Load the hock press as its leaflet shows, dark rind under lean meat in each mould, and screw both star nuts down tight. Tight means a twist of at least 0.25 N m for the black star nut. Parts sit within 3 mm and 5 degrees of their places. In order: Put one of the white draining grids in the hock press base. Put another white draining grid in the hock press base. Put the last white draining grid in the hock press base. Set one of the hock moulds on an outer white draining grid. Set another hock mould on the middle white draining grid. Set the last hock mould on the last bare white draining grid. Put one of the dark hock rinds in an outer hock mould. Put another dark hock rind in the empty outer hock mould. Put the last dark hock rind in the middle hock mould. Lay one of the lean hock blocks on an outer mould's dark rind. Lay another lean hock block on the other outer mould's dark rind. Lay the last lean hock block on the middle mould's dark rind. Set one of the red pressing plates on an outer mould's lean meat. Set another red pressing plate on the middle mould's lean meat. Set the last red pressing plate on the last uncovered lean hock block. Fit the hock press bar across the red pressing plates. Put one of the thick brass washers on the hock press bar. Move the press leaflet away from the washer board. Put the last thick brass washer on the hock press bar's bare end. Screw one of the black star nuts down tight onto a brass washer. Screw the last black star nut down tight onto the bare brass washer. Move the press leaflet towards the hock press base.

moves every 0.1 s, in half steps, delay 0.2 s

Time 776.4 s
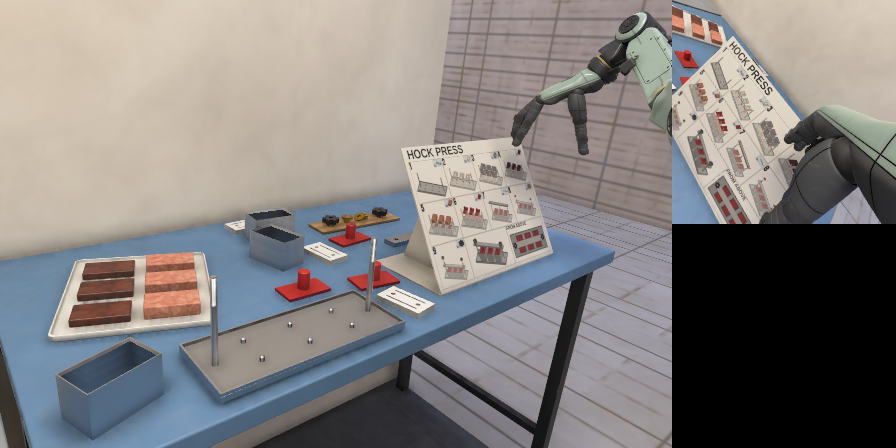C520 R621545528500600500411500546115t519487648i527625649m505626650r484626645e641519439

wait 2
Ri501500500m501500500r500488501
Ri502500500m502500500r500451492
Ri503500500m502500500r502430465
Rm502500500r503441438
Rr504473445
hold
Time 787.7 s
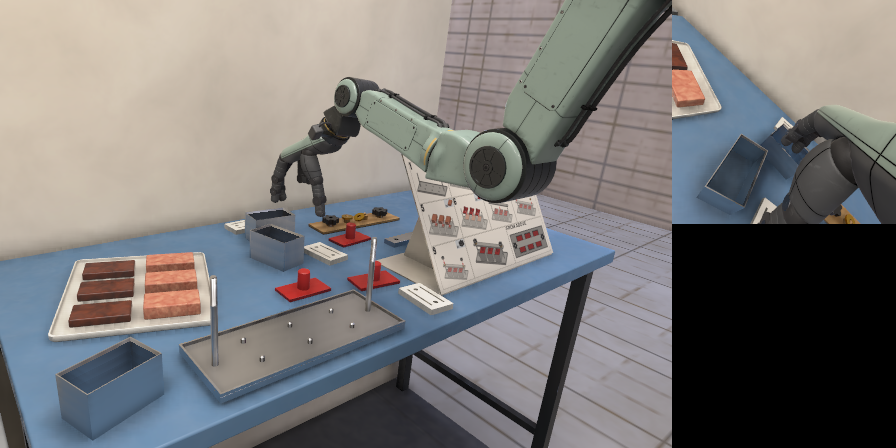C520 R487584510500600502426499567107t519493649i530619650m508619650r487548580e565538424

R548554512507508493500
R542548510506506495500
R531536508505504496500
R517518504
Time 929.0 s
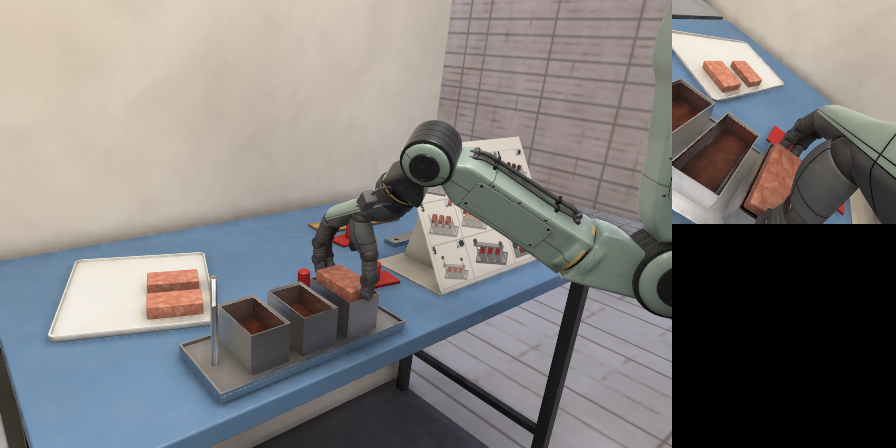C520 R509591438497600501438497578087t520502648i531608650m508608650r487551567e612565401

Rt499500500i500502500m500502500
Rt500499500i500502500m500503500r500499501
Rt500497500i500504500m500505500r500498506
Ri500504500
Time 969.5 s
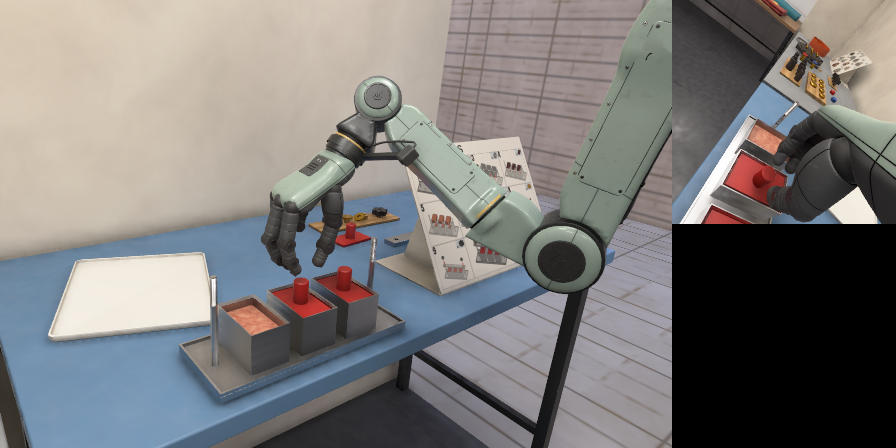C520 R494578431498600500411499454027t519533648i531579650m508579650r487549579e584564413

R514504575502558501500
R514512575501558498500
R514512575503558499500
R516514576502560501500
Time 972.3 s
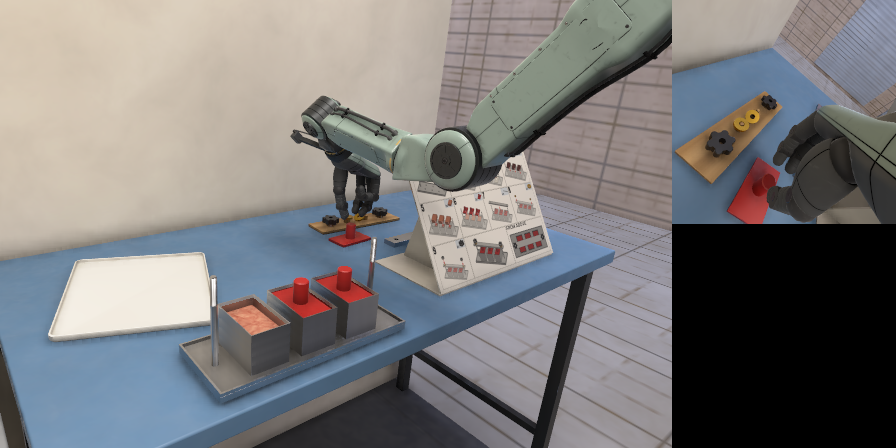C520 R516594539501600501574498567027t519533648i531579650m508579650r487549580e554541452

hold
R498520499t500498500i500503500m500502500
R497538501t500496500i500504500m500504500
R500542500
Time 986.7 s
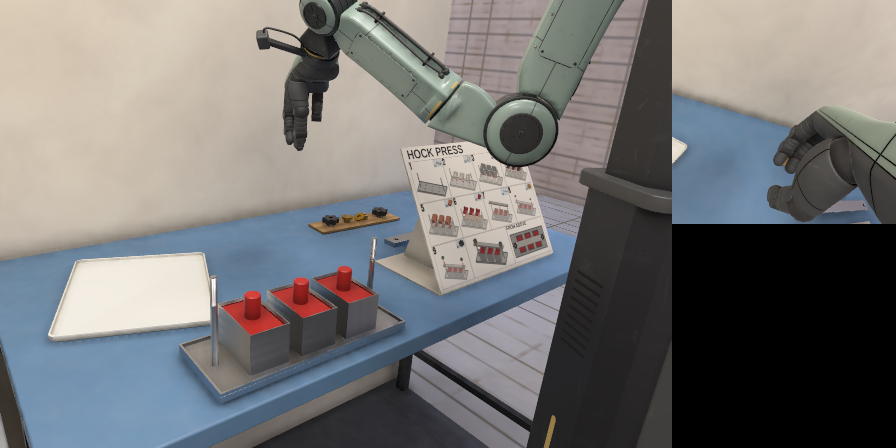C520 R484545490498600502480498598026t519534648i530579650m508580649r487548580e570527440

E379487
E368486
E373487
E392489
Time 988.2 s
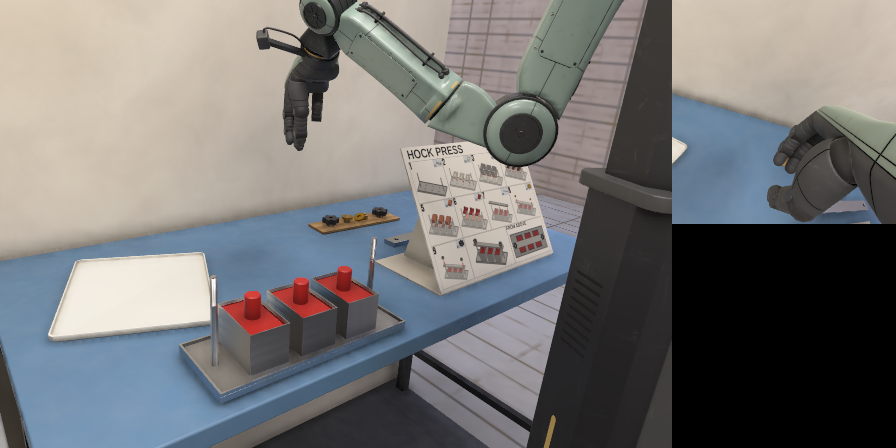C520 R484545490498600502480498598027t519533648i530579650m508580649r487548580e570527440

Rt501466500i495537499m499474454
Rt501466497i491532496m498487454
Rt500477496m501497469
Ri494508497m502499488
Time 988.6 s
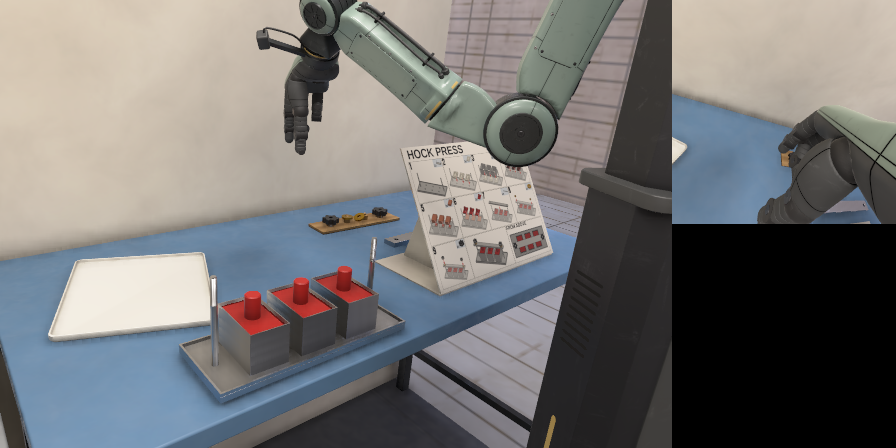C520 R484545490498600502480498598066t520499650i525617651m506552604r487548580e570527440

Rt500495499i498502499m501499494
hold
hold
hold
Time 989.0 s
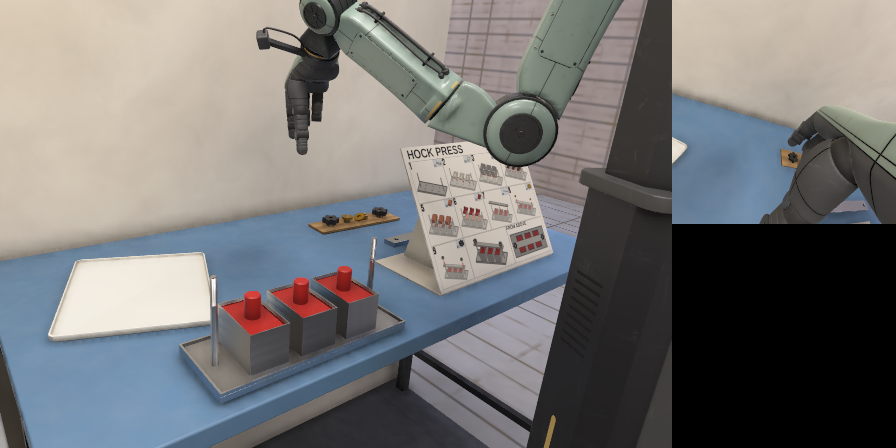C520 R484545490498600502480498598083t519486647i520625648m508552590r487548580e570527440

hold
R512506511498504499500
R527512524496510499500
R541518535496514499500
R552522545496516499500
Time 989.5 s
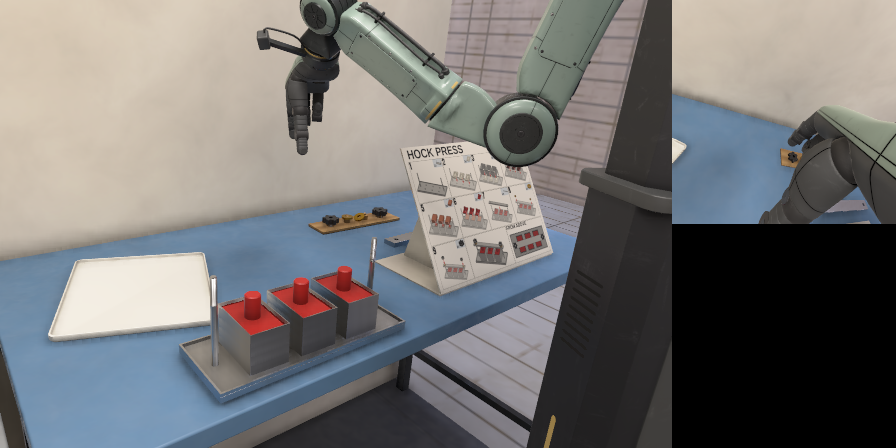C520 R486546491499600501483499598083t520487647i520625648m508552590r487548580e571527441

R563526556494520498500
R570528560491524499500
R573530563491526499500
R575532564492526497500
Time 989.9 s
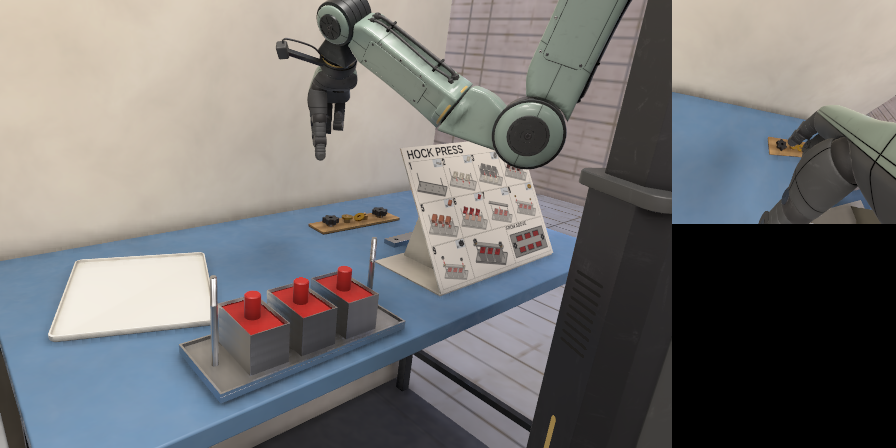C520 R499551502499600496496504600083t520487647i520625648m508552590r487548580e577528442

R576532565492526497500
R575532564493524500500
R575530564493524500500
R575530564493526500500
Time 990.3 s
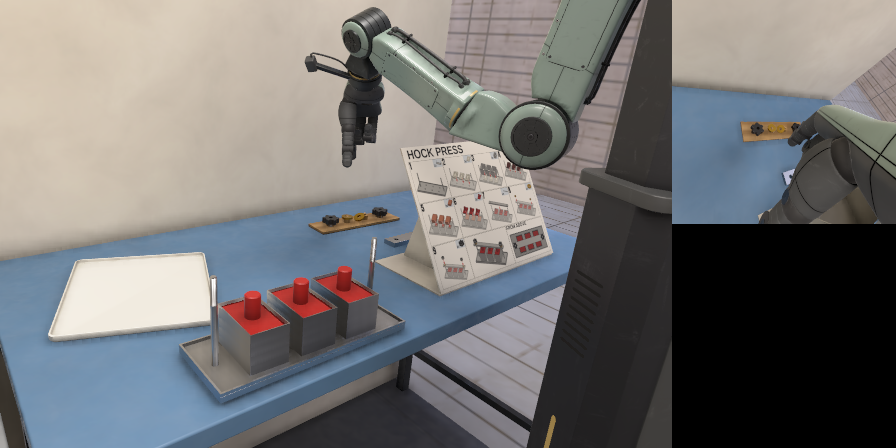C520 R515558516498599489516512598083t520487647i520625648m508552590r487548580e581529444

R574532565493526500500
R574532565493524500500
R575532564493524503500
R575532564493526503500
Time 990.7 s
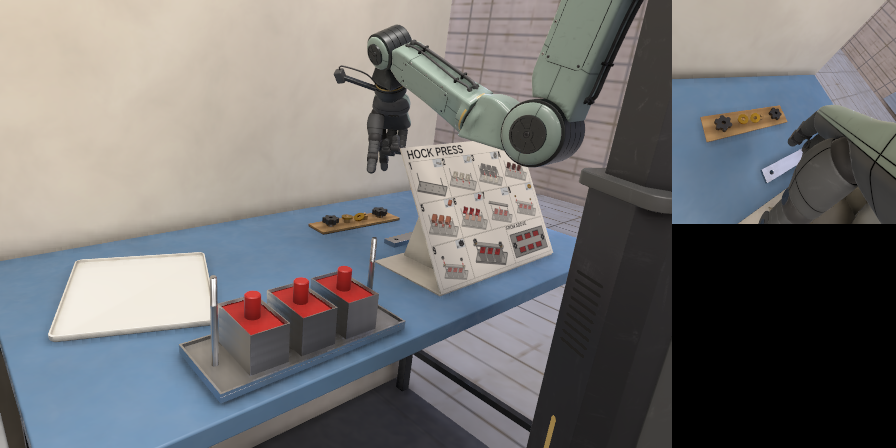C520 R532565530495598482534519592083t520487647i520625648m508552590r487548580e582529449

R576530565494526501500
R576530565494526501500
R575532564493526503500
R574532565495524504500
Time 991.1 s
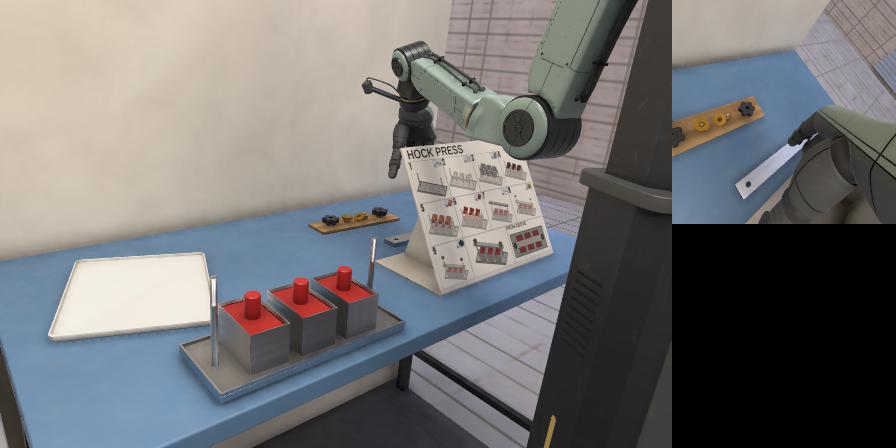C520 R549572544488597477551526582083t520487647i520625648m508552590r487548580e583527457

R575530567495524504500
R576530565495526504500
R578530563495526504500
R575532564495524504500
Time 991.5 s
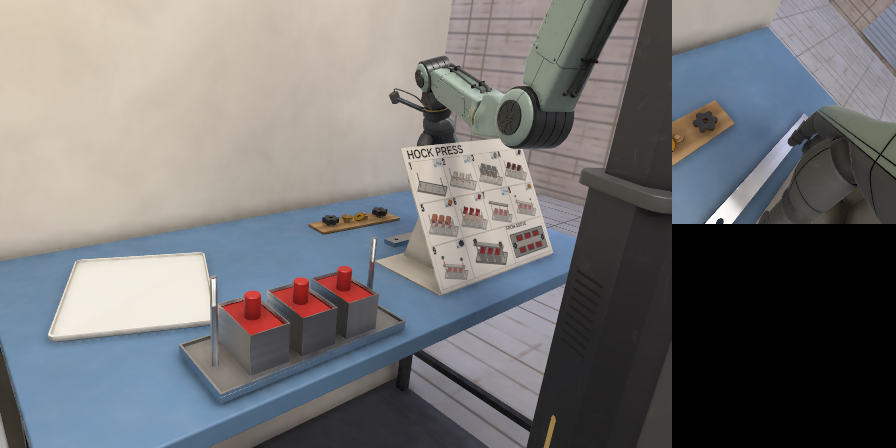C520 R565580558480595474565532569083t520487647i520625648m508552590r487548580e585524469

R575532564495524504500
R575530564496524505500
R573528560496524505500
R565526554498522503500
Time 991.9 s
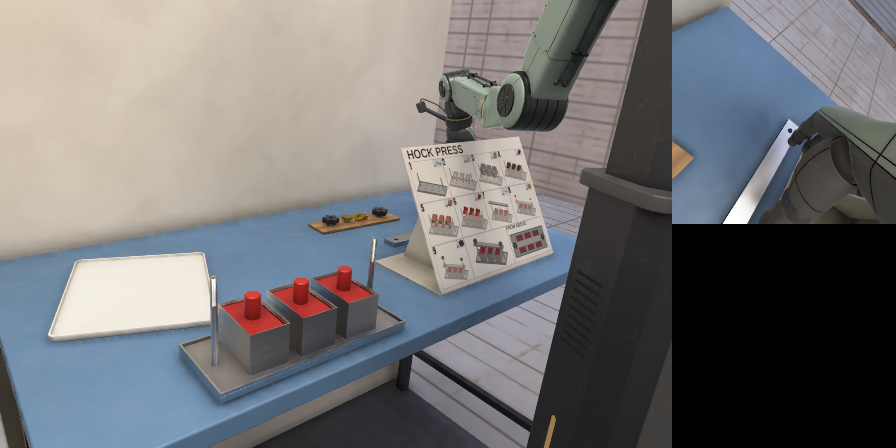C520 R582587572471592474575539553083t520487647i520625648m508552590r487548580e589517484

R550520543500518503500
R537514531500512503500
R518506516500506500500
hold
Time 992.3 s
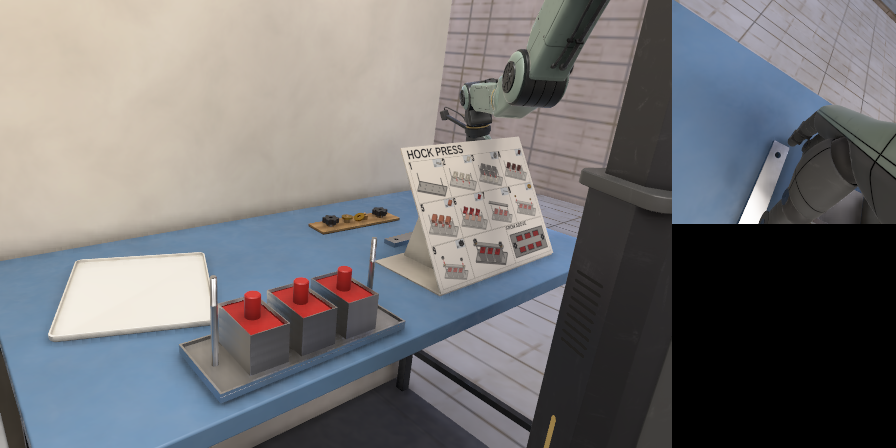C520 R595592583463590476580544540083t520487647i520625648m508552590r487548580e595508497

R500500500
hold
hold
hold
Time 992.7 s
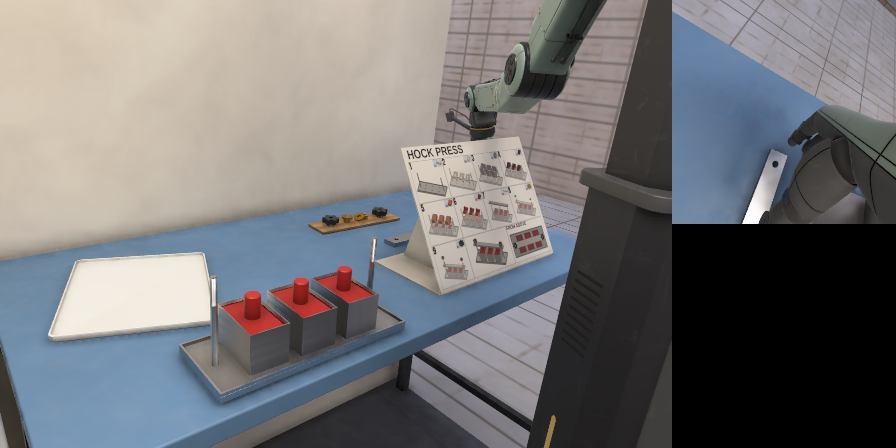C520 R596593584463590477581544539083t520487647i520625648m508552590r487548580e595507498

hold
hold
hold
hold
hold
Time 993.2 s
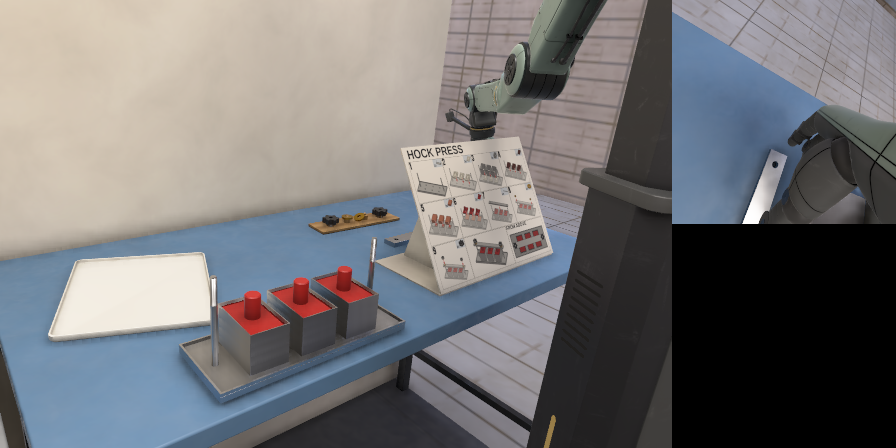C520 R596593584463590477581543539083t520487647i520625648m508552590r487548580e595508498

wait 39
R497518500
R496538499502500501500
R496538499
R497528500
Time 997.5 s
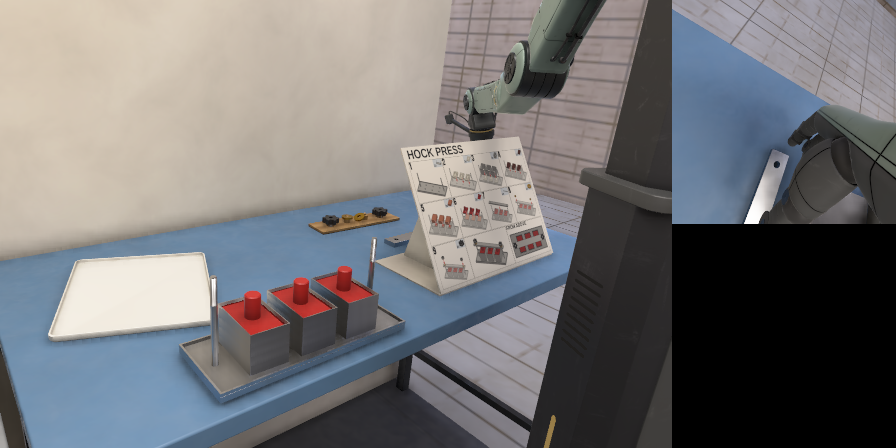C520 R596597584463590477581544539083t520487647i520625648m508552590r487548580e595506499

R498518499
R496512495
R493506493
R487502491
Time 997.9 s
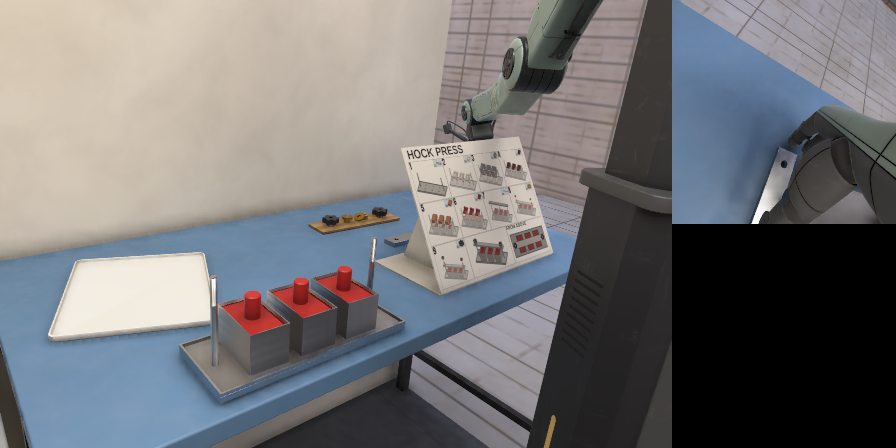C520 R595602584463590477581544539083t520487647i520625648m508552590r487548580e594505501

R482500487498502499500
R477500484
R469500478496500499500
R462502470493500500500i500494502
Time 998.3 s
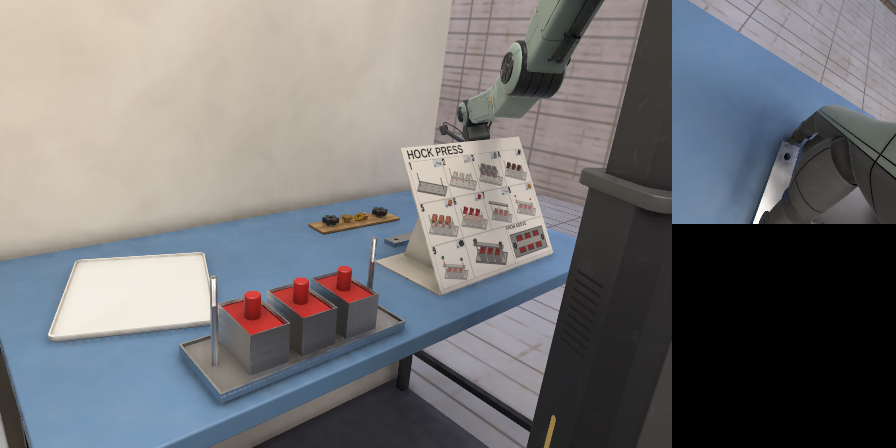C520 R592602582463590477582543539085t520487647i520630646m508552590r487548580e593508498

R456504466492500501500i500491503
R451504462490500503500i500490503
R448504463490500503500i500491503
R448504463490500503500i500492503
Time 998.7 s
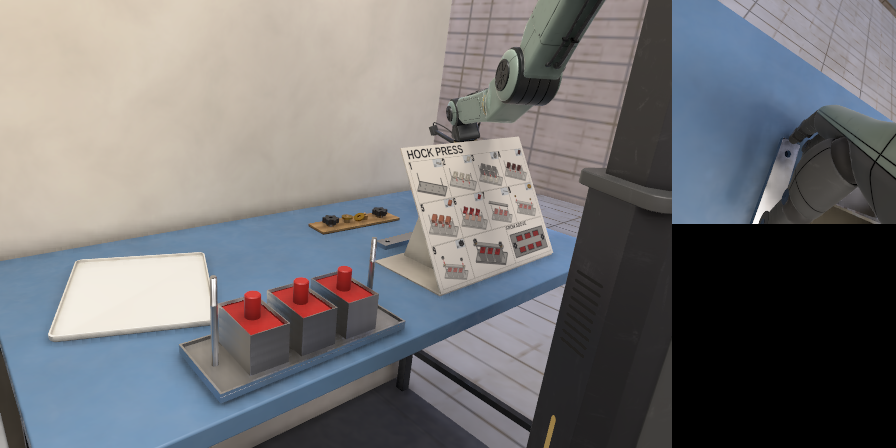C520 R583601575464590474582544537084t520487647i520628647m508552590r487548580e589511493

R451502462490500503500i500493502
R449504461490500503500i500493502
R449504461489500502500
R450504464489500502500i500494501
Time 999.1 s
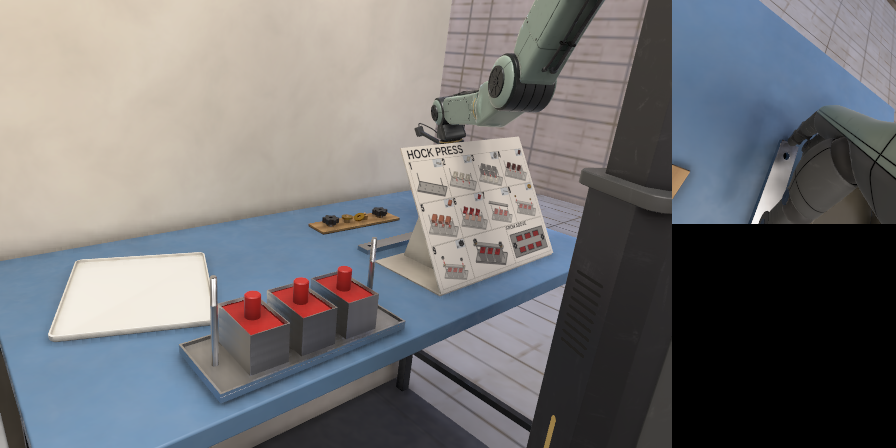C520 R573601567464588469582545535082t520487647i520624648m508552590r487548580e585514489

R453504466492502501500i500494502
R457502467493502503500i500493502
R465502473493500503500i500492502
R472504480493500503500i500491502
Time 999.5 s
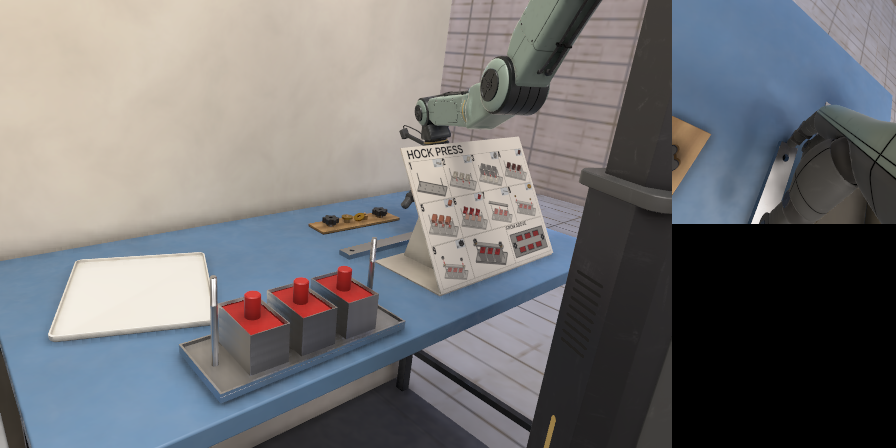C520 R563601560465587465583546532081t520487647i519622649m508552590r487548580e581515486

R484504488
Ri501492502
Ri502493502
Ri502493502
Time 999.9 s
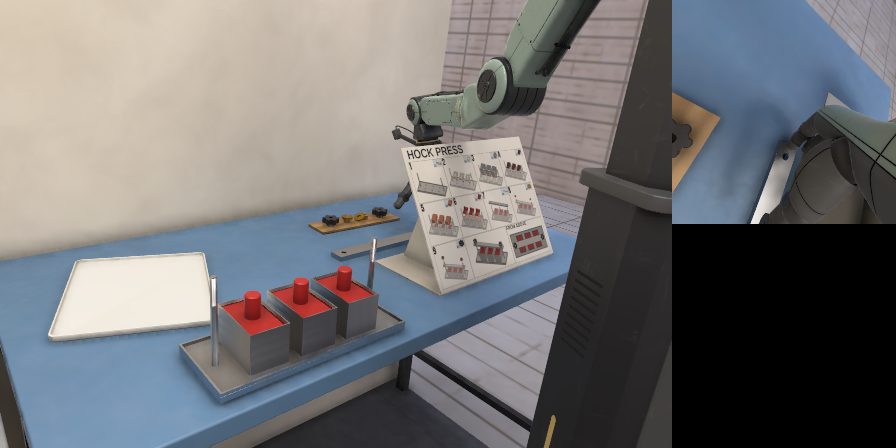C520 R560601558465586464583546531079t520487647i519618650m508552590r487548580e580515485

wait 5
Ri502494501
hold
hold
hold
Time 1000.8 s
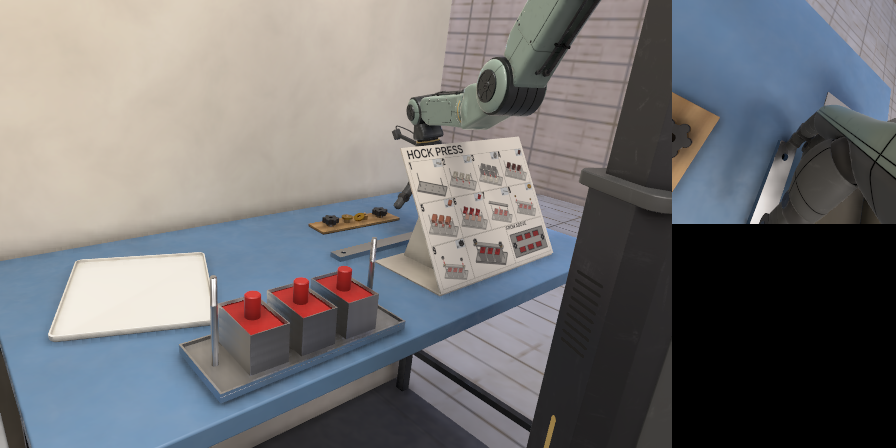C520 R560601558465586464583546531079t520487647i520618650m508552590r487548580e580515486

Ri502493502
hold
Ri502492502
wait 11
R484506491498498503500
R474506484496498502500
R466508475494500501500
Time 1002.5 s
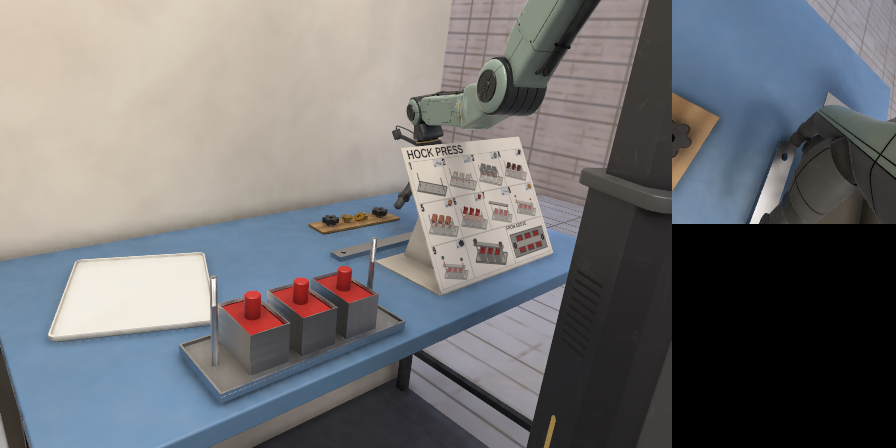C520 R559601558466586463583546531079t520487647i520617650m508552590r487548580e579515485

R461508469494500501500
R453508463493500500500i501495501
R448508460493500500500
R443508459493500500500
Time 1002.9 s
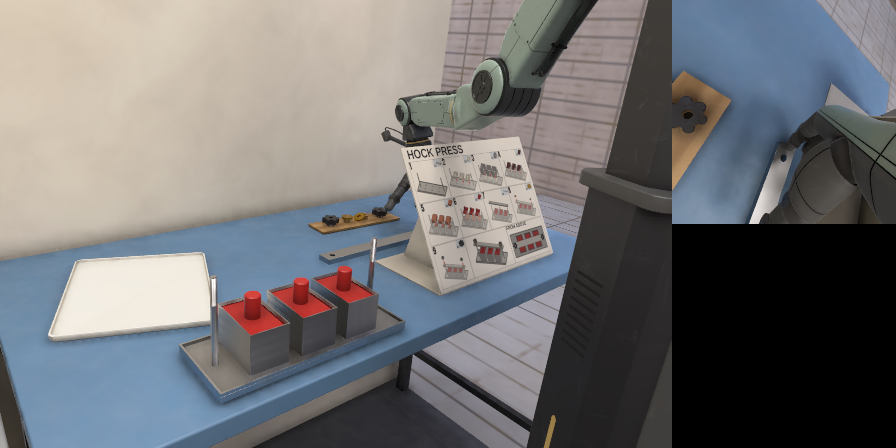C520 R552601552468586461584545530078t520487647i521615651m508552590r487548580e576515484

R444508457491500499500
R444508457491500499500i500496501
R444508457490500500500
R443508459492500501500
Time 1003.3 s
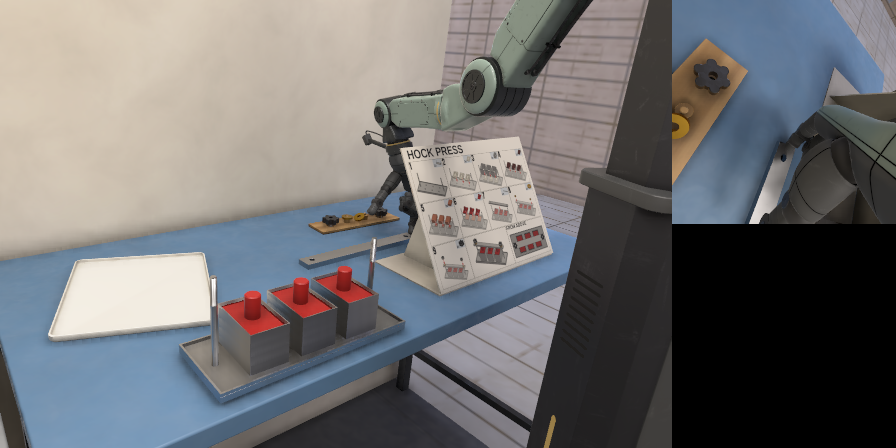C520 R540601544472586458586543529078t520487647i521615651m508552590r487548580e570515482

R446508459493500500500i501495501
R446508459491500499500i501496501
R446508459491500499500
R449508461493500500500
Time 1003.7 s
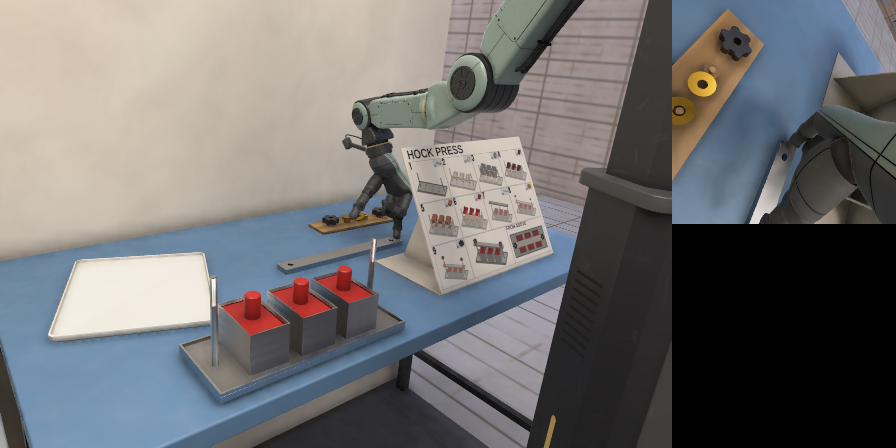C520 R529602535475585454587541527079t520487647i520617651m508552590r487548580e563513481

R454508464493500500500
R461508469i502496501
R465508473493500503500
R474506478
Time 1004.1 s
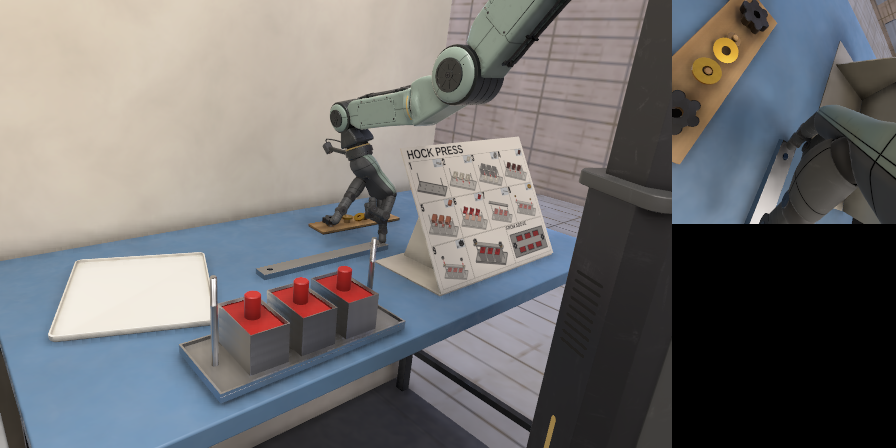C520 R520602528477584451588539526079t520487647i519618650m508552590r487548580e557511481

R482504484
R493494493
R500478497i502495501
R498462499i501495501
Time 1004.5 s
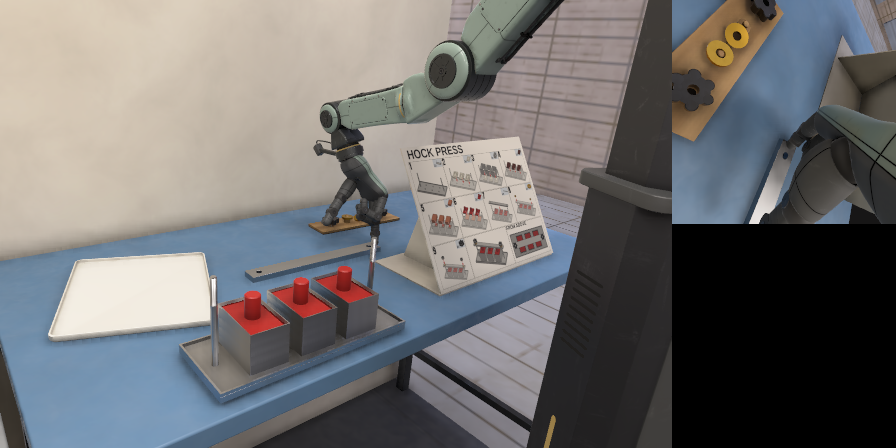C520 R516601525478583450588539526079t520487647i520619650m508552590r487548580e555510481

R495454496i500504499
R498470496i499510498
R498490499500500500500
Ri499505498
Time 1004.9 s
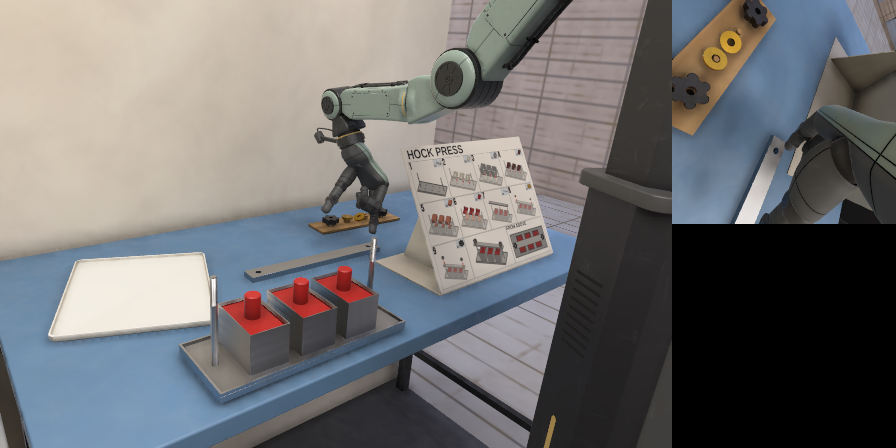C520 R516593525476583450588541526080t520487647i521620650m508552590r487548580e558513478

hold
hold
hold
hold
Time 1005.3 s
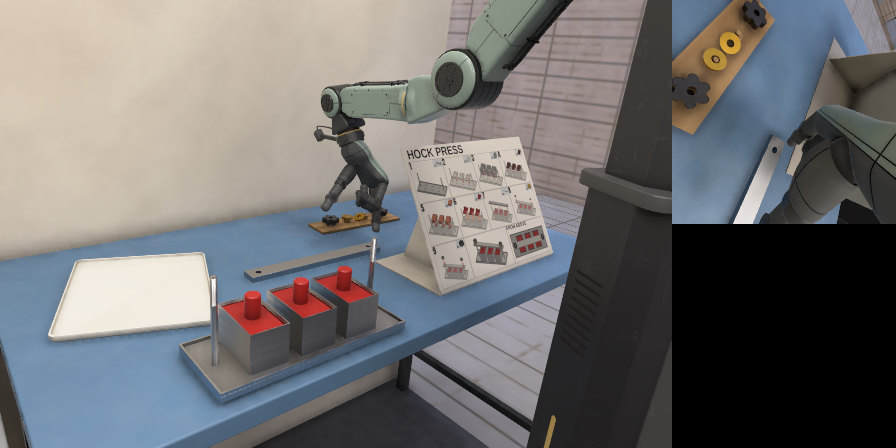C520 R516593525476583450588540526082t520487647i520624648m508552590r487548580e558513478

hold
hold
hold
hold
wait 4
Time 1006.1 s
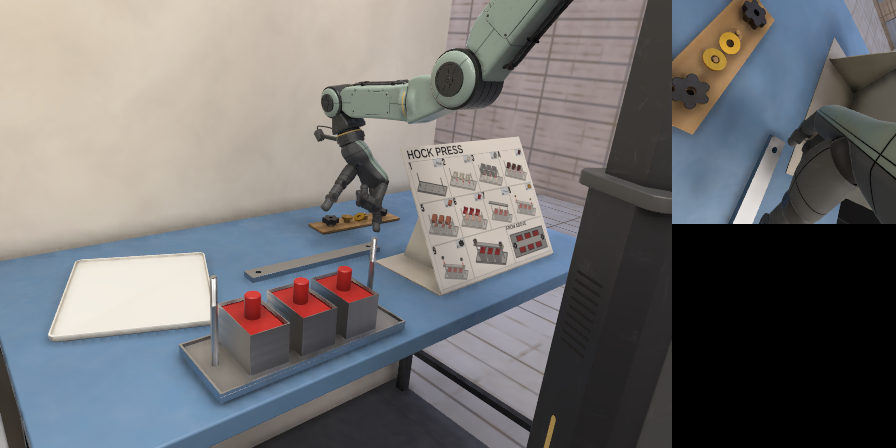C520 R516593525476583450588541526082t520487647i520625648m508552590r487548580e558513478

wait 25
Rt500504501i500498501
R497502498501492498500t500508501i500489502
R492504494504484498500t500511501i500486502
R488504489508476496500t499511500i499486501
R486506485511468495500t499511500i499489500
R483508483512460497500t500511500i500489497
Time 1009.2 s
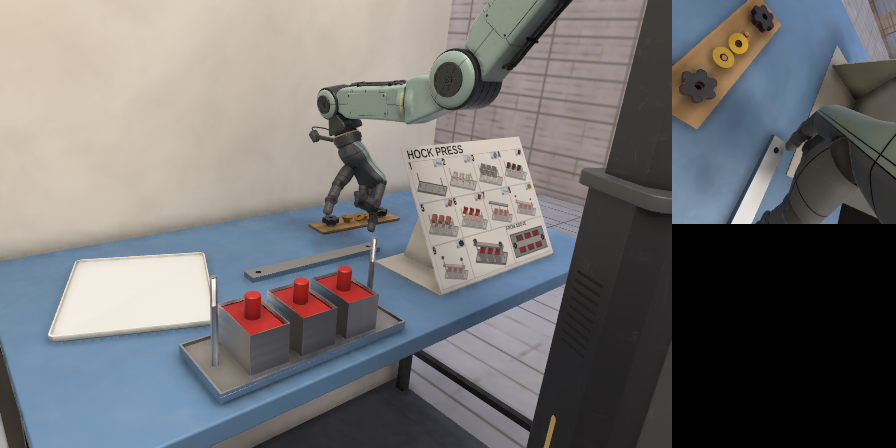C520 R514594524484585450585538537064t520499649i520611650m508552590r487548580e556513476

R480508480516454499500t500509499i500489491
R479510478518450498500t500510493i501490486
R479510475517448500500t501511486i502491484
R479510475516448502500t502510483i501497492
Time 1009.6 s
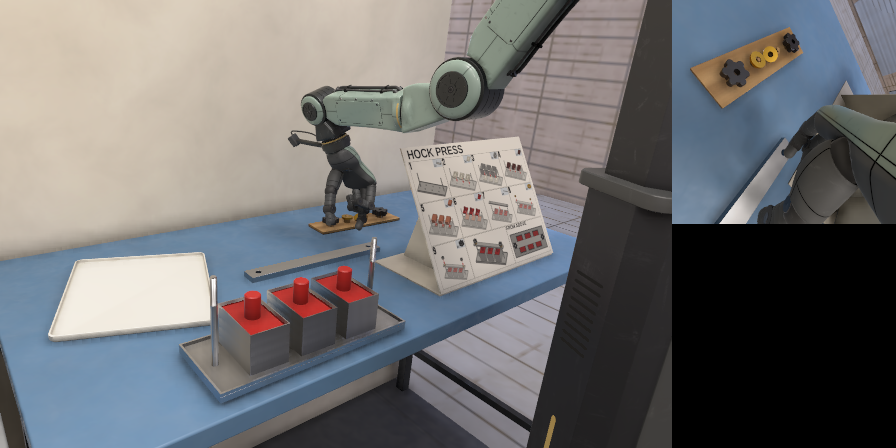C520 R511596520502590457567530568042t519512647i520595641m508552590r487548580e557517466

R482512474518448503500t501505490i501497495
R482512474517450507500t501503494i500501500
R482512474516450509500t500504500i501496499m500500499r500500499
R482512474515448511500t500500499i500500499m500501500r499500500
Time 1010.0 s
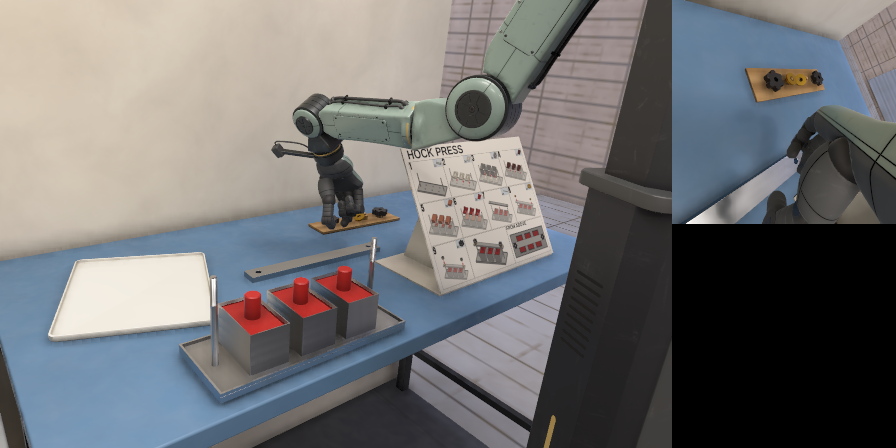C520 R507599515514595473534521592030t521522631i522590631m508552590r487548580e563523454

R483512476513448512500t500500501i500499500r499500500
R486512475512448514500t501506498i501493497m500500497r500500498
R486512475512448514500t501501497i500500499m500499500r501500500
R485512477511448515500t500500498
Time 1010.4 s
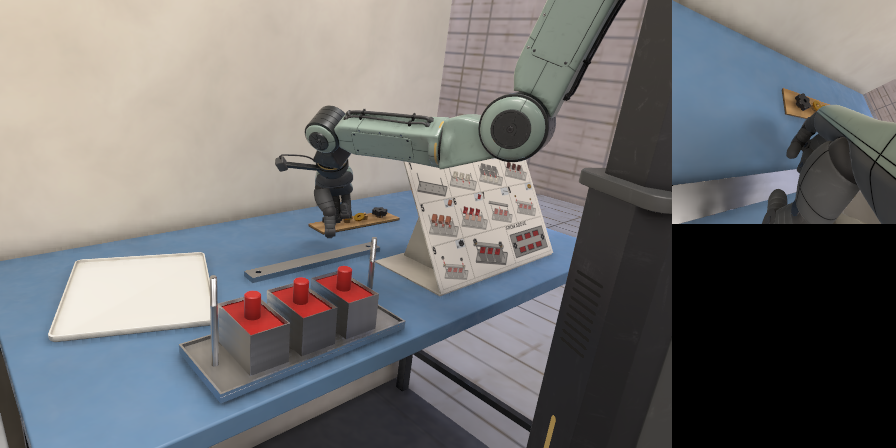C520 R503601510515598489493512599027t522524631i522587631m508553589r486548579e575528444

R485512477509450519500t500497499m500500502
R488512479504454518500r500500501
R490510483504460515500
R491508489502470514500
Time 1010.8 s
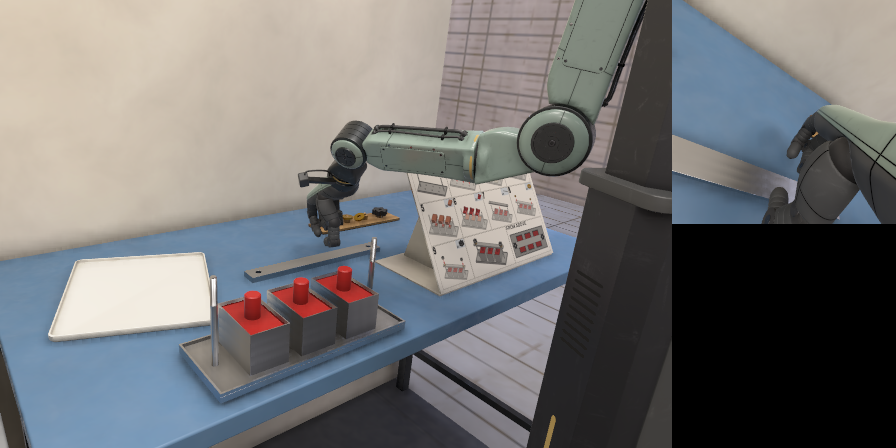C520 R499604506506600500455502589027t522524629i522589630m508552590r487548579e587530438

R493506493500478510500
R498504496501488506500
hold
hold
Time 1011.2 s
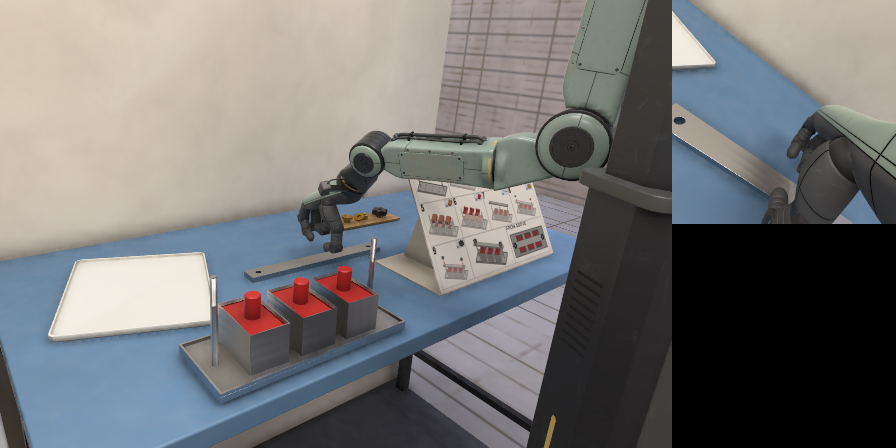C520 R498605504499600503440497580028t522524629i522589630m508552590r487548580e591530436

R501518498
R501536498499500502500
R498540499
R500534500
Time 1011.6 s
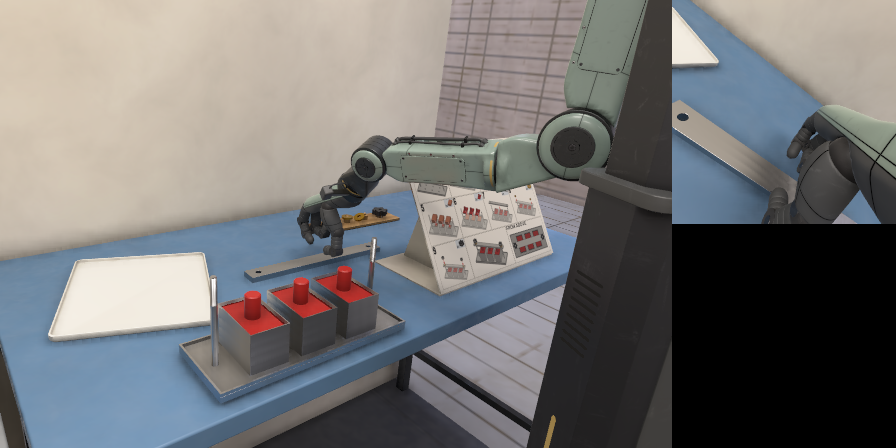C520 R498609503498600502440497580028t522524629i522589630m508552590r487548580e591530436

R500526500
R500520500
R501510498
hold
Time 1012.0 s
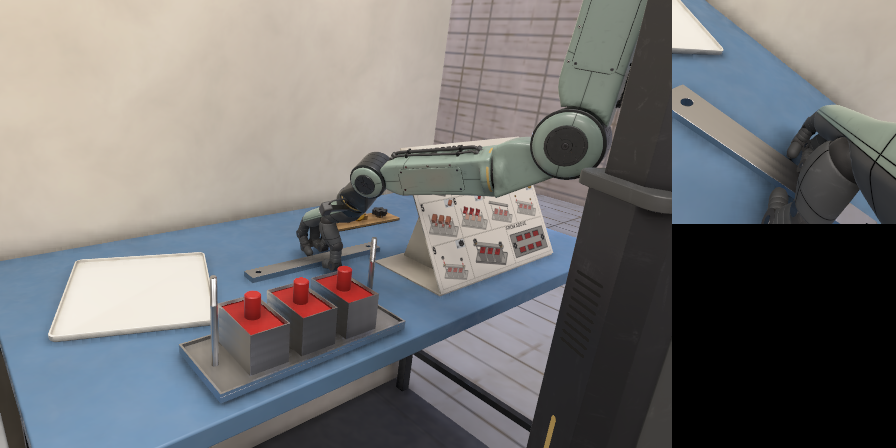C520 R497615503498600502440497580028t522524628i522589630m508552590r487548580e589530437

hold
Rt500501501i500499501
Rt500504501i500495501
hold
Rt501505500i501495500
Ri501495500
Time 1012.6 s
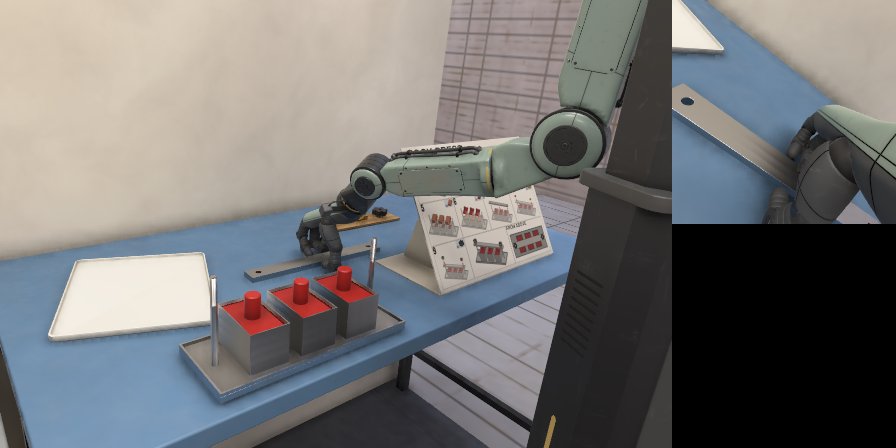C520 R497615503497600502440497580024t522526629i522586631m508552590r487548580e589530437

Ri501495500
Rt500502500i500498500
Rt500501500i500497499m500500499r500500499
Rt500508497i501491496m500500497r500500497
